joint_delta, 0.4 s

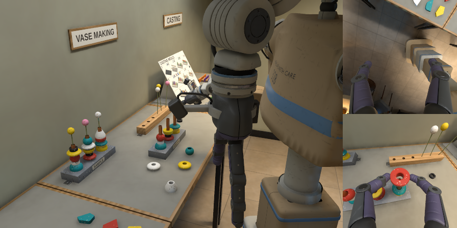R joints -23 20 14 125 15 -59 113, 361 -524 159, 67 -47 -57, -58 -82 0, 40, tips 0 -29 146, 0 28 146. L joints -16 147 18 119 -51 41 -118, 323 368 371, 0 0 -100, 0 -100 0, 126, tips 0 75 146, 0 -74 147. Torso joints 613. Base. Camera 418 744 640, -3 -93 -38, -100 3 -1

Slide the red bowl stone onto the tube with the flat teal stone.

R501495495485504517496485t500508498i500489497 B500500500
